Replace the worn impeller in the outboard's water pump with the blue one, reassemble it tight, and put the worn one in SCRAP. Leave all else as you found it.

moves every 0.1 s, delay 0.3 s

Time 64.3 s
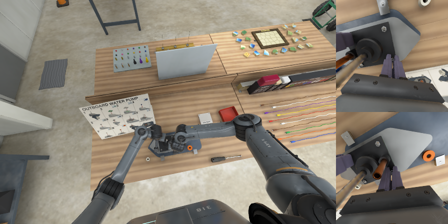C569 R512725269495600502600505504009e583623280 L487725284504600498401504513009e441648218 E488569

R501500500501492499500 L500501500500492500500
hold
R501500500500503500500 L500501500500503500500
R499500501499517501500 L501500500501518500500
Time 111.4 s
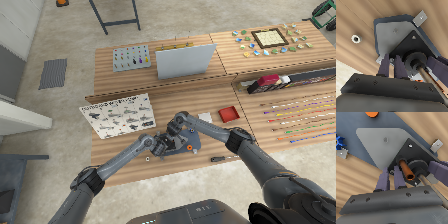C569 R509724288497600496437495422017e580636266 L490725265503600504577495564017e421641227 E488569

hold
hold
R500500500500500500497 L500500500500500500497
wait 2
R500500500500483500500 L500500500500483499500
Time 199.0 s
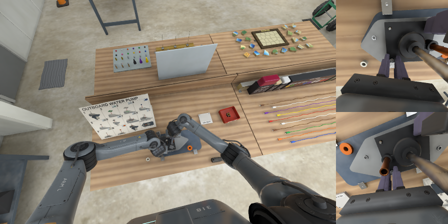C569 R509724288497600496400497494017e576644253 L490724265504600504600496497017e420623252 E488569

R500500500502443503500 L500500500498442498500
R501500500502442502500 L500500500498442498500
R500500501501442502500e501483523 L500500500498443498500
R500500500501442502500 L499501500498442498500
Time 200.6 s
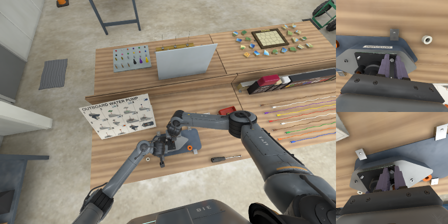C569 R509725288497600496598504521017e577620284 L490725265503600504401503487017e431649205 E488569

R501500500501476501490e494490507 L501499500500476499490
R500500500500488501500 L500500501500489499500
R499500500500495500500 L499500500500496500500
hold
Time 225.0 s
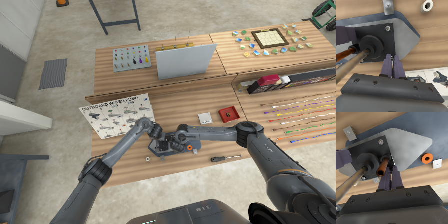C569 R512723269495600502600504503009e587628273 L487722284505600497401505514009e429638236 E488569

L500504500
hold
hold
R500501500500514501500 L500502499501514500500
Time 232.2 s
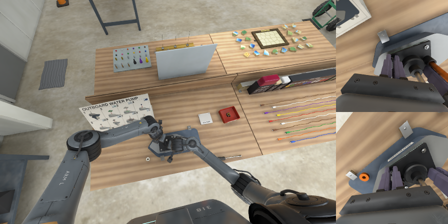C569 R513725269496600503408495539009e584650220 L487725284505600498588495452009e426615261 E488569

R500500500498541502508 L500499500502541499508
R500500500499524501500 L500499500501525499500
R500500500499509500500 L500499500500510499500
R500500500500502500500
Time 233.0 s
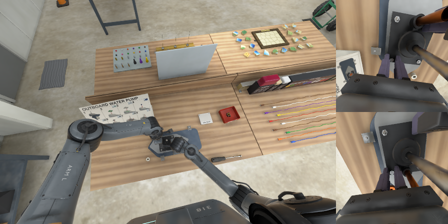C569 R512724269495600503480496598017e580650209 L487725284505600498511497401017e431605269 E488569

hold
R500500500501483500500 L500500500499483500500
R500500500501465499500e505500511 L500500500499465501500
R500500500502453499500 L500500500498453501500
R500500500503445499500 L501500500498445501500
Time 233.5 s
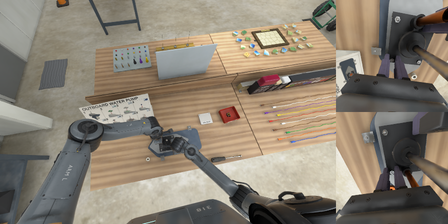C569 R512724269495600503477496597017e581650209 L487725284505600498514497401017e431605269 E488569

R500500500502442499500e506500524 L500500500497442502500
R500500500502442498500 L500500500497442502500
R500500501503442498500 L500500501498442501500
R500500500502442499500 L500501499498442501500
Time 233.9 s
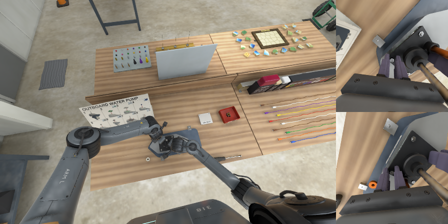C569 R512725269495600503417494555017e583650215 L487725284505600498578495438017e427611264 E488569

R501500500502442499500 L500501499497441502500
R501500500502443498500e507490540 L500500500497441502500
R500500500503443498500 L500500501498442501500
R499500500502442499500 L499500500498442501500
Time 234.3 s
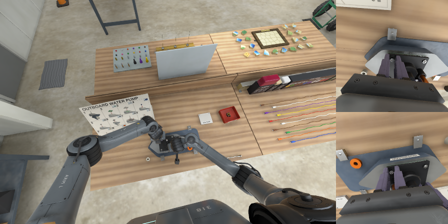C569 R512724269495600503405496469017e586649229 L487725283505600498598496521017e425620257 E488569

R500501500502442498500 L500500499497442502500
R501500501503442498500 L501500500497442502500
R500500500502442499500 L501500500498441501500e503514485
R500500500502442499500 L500501500498441501500
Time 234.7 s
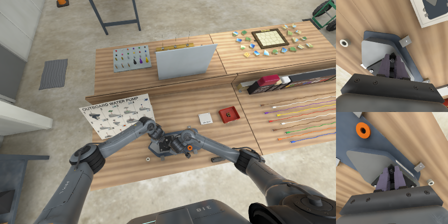C569 R512725269495600502464500407017e590644246 L487725284505600498545500589017e424627249 E488569

R499500500502442499500 L500500500497442501500
R500499500503443498500 L501500500497443501500
R501500500503450498500 L500500500498449502500
R500500500501459499490 L500500499498459502490
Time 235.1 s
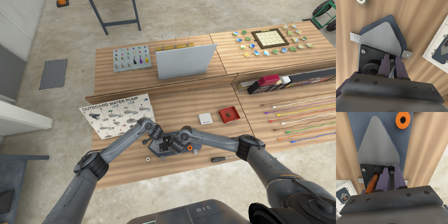C569 R512725269495600502549505413017e590637260 L487725284505600498459504591017e426633242 E488569

R500500500500475500500 L500500500499476501500
R500500501501490500500 L500500500500491500500
L500500500
R500500500500503500500 L500500500500502500500
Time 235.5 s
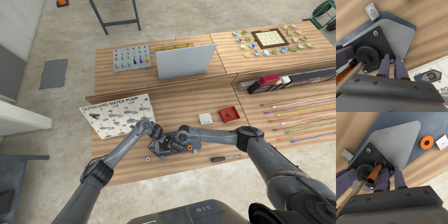C569 R512724269496600502593505465017e588632269 L487725283504600497410505544017e430639235 E488569

R500500500499518501500 L500500500501517499500
R500500500498534501497 L501500500502534499500
R500500499497547501500 L501500500502547499497
R500500499497554502500 L501500500502554499500
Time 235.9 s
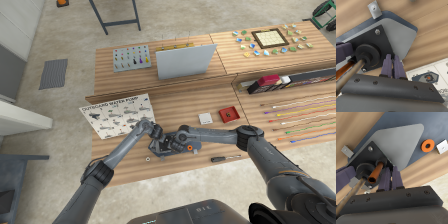C569 R512725269496600503593505464009e588631270 L487725284504600498410505544009e430640234 E488569

R499500499497558502500 L501500500502557498500
R499500499497559502500 L501500500503559498500
R499500499497558502500e501513473 L501500500503559498500
R499500500497558502500 L501500500503559498500
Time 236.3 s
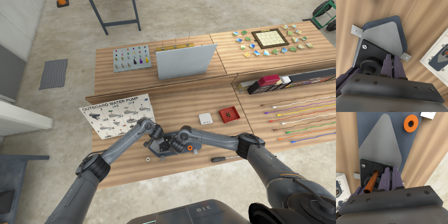C569 R513725269496600502545504411009e590636261 L487725284504600497463504593009e427635241 E488569

R499500500497558502500 L501500499503558498500
R499500500497559502500 L501500499503558499500
R499500500497559502500 L501500499503559499500e501481519
R499500500497558502500 L501500499502559499500
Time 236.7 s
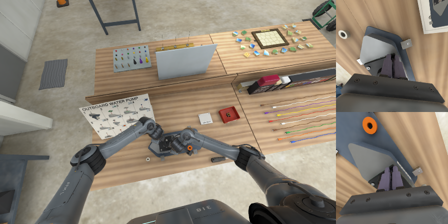C569 R513725269495600502459500409009e590643249 L487725284505600498549500587009e425628248 E488569

R499500500497558502500 L501499499502558498500
R499500500497558502500 L500499499503558498500
R499499500497558502500e492505468 L500500499503559498500
R499499500497558502500 L500500499502559498500
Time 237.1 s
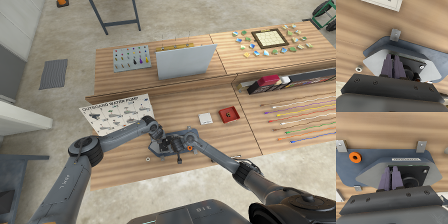C569 R513725269495600503403496474009e587648232 L487725284504600497599497517009e425621256 E488569

R499499500497558503500 L500499499502558499500
R499499500497557503500 L500499499503557499500
R499499500497550502500 L499499499502551498500
R499499500498541501508 L499499499502542499508
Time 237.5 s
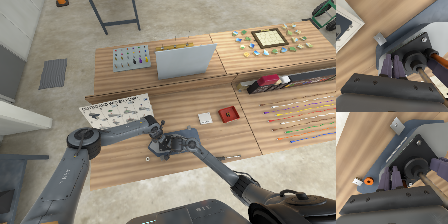C569 R513725269496600503419495559009e584650218 L487725284504600497575495434009e427613263 E488569

R499499500499524501500 L499500500501525499500
R499499500500509501500 L499500500500509500500
R499499500500502501500 L499500500500502500500
R499499499500497500500 L499500502500497500500
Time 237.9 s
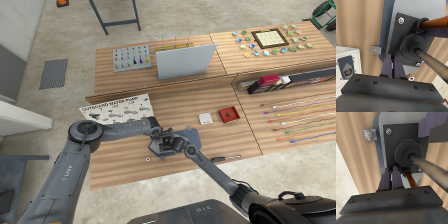C569 R513725269496600503476496597009e581650210 L487725284504600498515497401009e431606268 E488569

R499500499501483500500e504500507 L500500502500483500500
R500501500502466499500 L501500500499467501500
R501501500502453499500 L501500500498453501500
R500500500502445499500 L500500501497445501500
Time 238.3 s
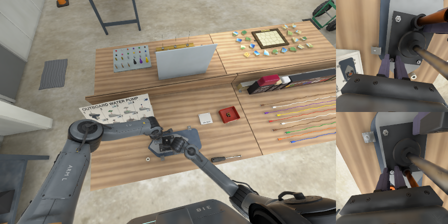C569 R512724269495600503475496597017e580650209 L487725284504600498516497401017e431605268 E488569

R500500500502442499500e505500524 L500500500497442501500
R500500501503442498500 L500500500498441502500
R501500501503442498500 L500500500498441502500
R500500499502442499500 L500500500497442501500
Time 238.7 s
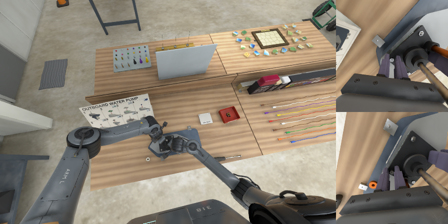C569 R512725269495600503417494555017e583650215 L487725284505600497578495437017e427612264 E488569

R500500499502442499500e506493537 L500500500497442501500
R501500501502442498500 L500500500498442502500e499514486
R501500501502442498500 L500500500498441502500
R500500500502443499500 L500500500497442501500
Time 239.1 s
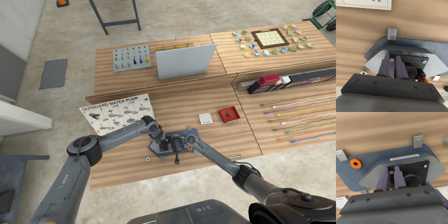C569 R512724269495600503405496470017e587649229 L487725284505600497598496521017e425620257 E488569

R500501499503443499500 L500501499497442501500
R500500500503442498500 L501500500497442502500
R500500500502442498500 L501500500497441502500
R500500501502442499500 L500500501498441501500
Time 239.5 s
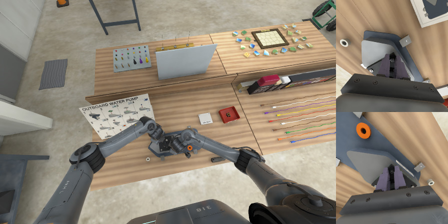C569 R513725269495600502463500407017e590644246 L487725284505600497545500589017e424627250 E488569

R500500500502441499500 L500501500498442501500
R500500500503443499500 L500500499498443502500
R500500500503450499500 L500500500498449502500
R501500500502459499490 L500500500498459501490
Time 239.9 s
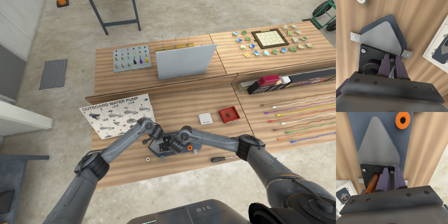C569 R513725269495600502549504413017e590637260 L487725284505600498459504591017e426634242 E488569

R499500500501475499500 L500500500499476500500e503505494
R499500500500490500500 L500500500500490500500
hold
R500500500500500500500
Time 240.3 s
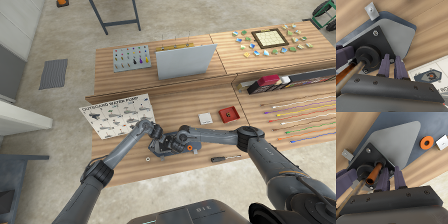C569 R513725269495600503593505465017e588631269 L487725284504600497410505544017e430639235 E488569

hold
R500500500500501500497
L500500500500500500497
R500500500500500500500
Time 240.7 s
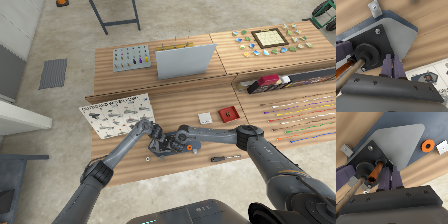C569 R512725269495600502595505469009e588631270 L487725284505600498408505540009e430640234 E488569

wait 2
R500500500499517500500 L500500500501517500500
R500499500498535501500 L500500500501536499500
R500499500498547502500e505511483 L501500500502548499500
R500499500498555502500 L501500500503554499500
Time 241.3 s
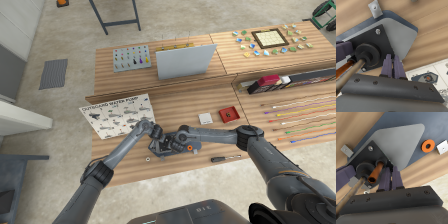C569 R512725269495600502595505468009e588631270 L487725284504600498408505540009e430640234 E488569

R500499500497558501500 L501500500503558498500
R500499500497558502500 L501500500502559498500
R500499500497558502500 L501500500502558499500
R500499500497559502500 L501500500503558499500
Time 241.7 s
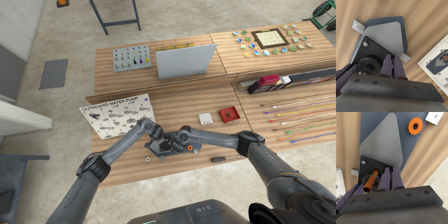C569 R512725269495600503555505416009e590636262 L487725284504600498453504588009e427635241 E488569

R499499500497559502500 L501500499503559498500
R499499499497558502500 L501500499503559498500
R499499499497558502500 L501499499503558498500e499481518
R499499499497558502500 L501499499502558498500
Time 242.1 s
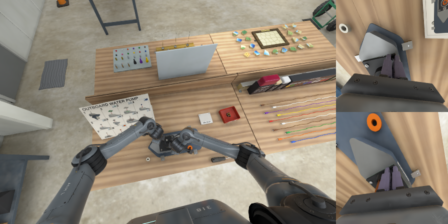C569 R512725269495600503469501405009e590642249 L487725284504600497539501592009e425628249 E488569

R499499499497558502500e491509463 L501499499502558498500
R499499499496558502500 L500500499503559498500
R499499499497558503500 L500500499503559498500
R499499499497558502500 L500500499503558499500
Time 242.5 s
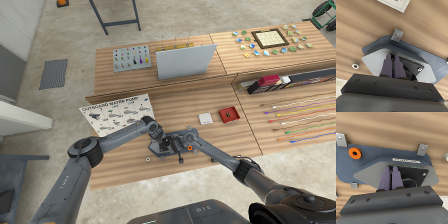C569 R513725269496600503407497464009e587648233 L487725284504600497596497528009e425620256 E488569

R499499499497558502500 L500500499503558499500
R499499499497557502500e493500478 L500499499502557498500
R499499499497550502500 L500499499502551499500
R499499499498540502508 L500500500502541499508
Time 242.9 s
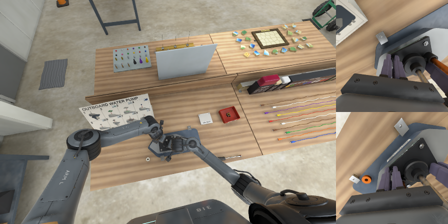C569 R513725269496600503414495550009e584650218 L487725284504600498582495443009e427613263 E488569

R499499499499524501500 L500500500501525499500
R499499499499509501500 L500500500501510500500
hold
R498499500500497500500 L500500501500497500500
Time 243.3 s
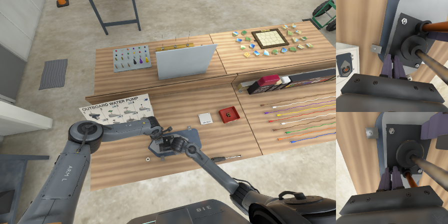C569 R513725269495600503472496596009e582650210 L487725284505600497520497402009e431606268 E488569

R499500501501483500500 L500499501499483500500
R499500500502466499500 L500500501499467500500
R500500500502453499500e506500518 L500500500498453501500
R500500500502445499500 L500500500497445501500
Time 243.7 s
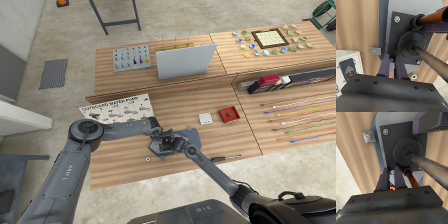C569 R513724269495600502479497598017e581650209 L487725283504600498513497401017e431605269 E488569

R501500501503442499500 L501500501497442501500
R499500500503442499500 L500500500498441502500
R500500500502442498500 L500500499498442502500
R500500500502442498500e506495537 L500500500497442502500
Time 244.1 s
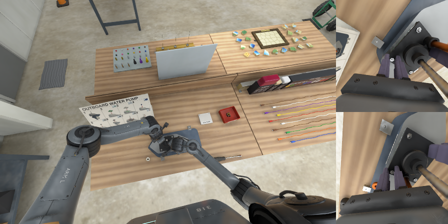C569 R513725269495600503424494564017e583650216 L487725284505600497570495429017e427611264 E488569

R500500500502442499500 L500500500497442501500
R502500501502442499500 L501500500498442501500
R500501499502442499500 L499501499498441502500
R500501500503443498500 L499501500497442502500e501514486
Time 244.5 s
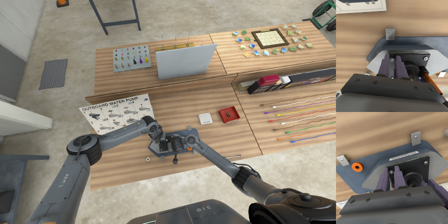C569 R512725269495600503402496480017e587649230 L487725284504600497599496510017e425620257 E488569

R500500501503442498500 L501500500497442501500
R500500501502442499500 L501499501498442501500
R500500499502442499500 L500500499497441502500
R500500499503442498500 L500501500497441501500
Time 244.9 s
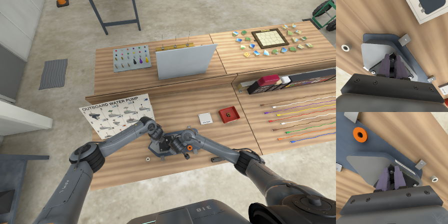C569 R512725269495600503453500412017e590644247 L487725284504600498555500584017e425627250 E488569

R500500500503442498500 L501500500498442501500
R500500501502443499500 L499500500498443502500
R500500500502450499500 L501500500498450501500
R500500500502459499490 L501501500498459501490
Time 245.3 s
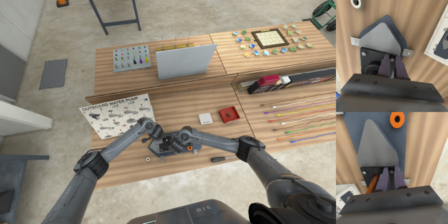C569 R513725269496600503539504408017e590637260 L487725284505600497469504595017e426634242 E488569

R499500499501475499500 L500500500499475501500
R500499501500490500500 L500500500
L500500500500498500500
R500500500500503500500 L500500500500502500500
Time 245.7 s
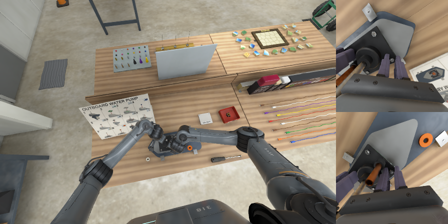C569 R512725269495600503592505460017e588631269 L487725284505600498412505548017e430639235 E488569

R500500500500518500500e501503496 L500500500501517499500
R500500500499534501497 L500500500501534499500
R500500500498547502500 L500500500502547499497
R500500500497554502500 L501500500502555499500e491484521
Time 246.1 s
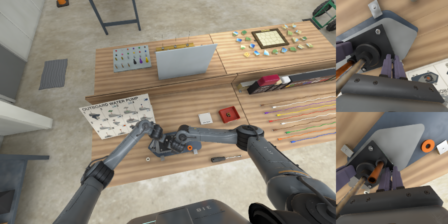C569 R512725269495600502594505467009e588631270 L487725284504600498409505541010e430640234 E488569

R500500500497558502500 L501500500503558499500
R500500500497559502500 L501500500503558498500
R500500500497558502500 L501500500502558498500
R500500500497558502500 L501500499502558499500
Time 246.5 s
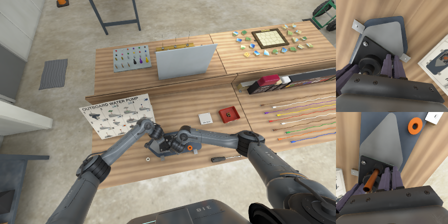C569 R512725269495600503555505416009e589636263 L487725284504600498453504588009e427635241 E488569

R499500500497558502500 L501500499503559498500
R499500499497558502500e495513467 L501499499503559498500
R499499499497558502500 L501499499503558498500
R499499499496558502500 L501499499502559499500
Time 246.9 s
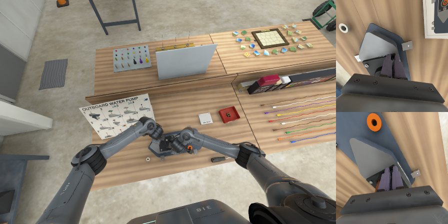C569 R512725269495600503469501405009e590642249 L487725284504600498538501592009e425628249 E488569

R499499499496558502500 L501499499502559499500
R499499499497558502500 L500499499503558498500
R499499499497558502500e494504468 L500499499503559498500
R499499499497558503500 L500499499502559498500
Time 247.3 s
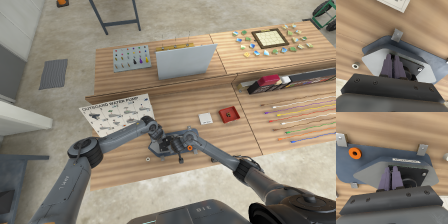C569 R513725269496600503407497464009e587648233 L487725284504600498596497528009e425621256 E488569

R499499499497558503500 L500499499502558499500
R499499499497557502500 L500499499503557499500e509479516
R499499499497550502500 L500499499502551498500
R499499499498541502508 L500499500501541499508
